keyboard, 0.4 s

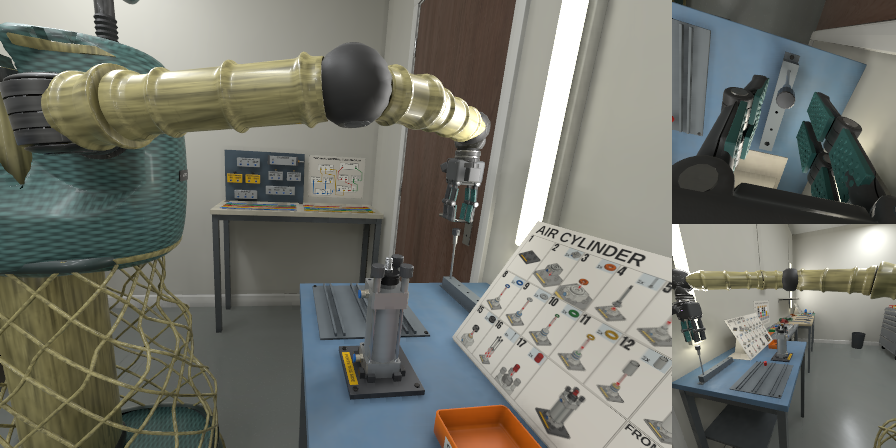R 350 145 841, -1 100 0, 99 1 13, 40. Base. Camera 376, 1 22 97, 100 -6 0

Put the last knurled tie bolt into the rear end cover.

> f5
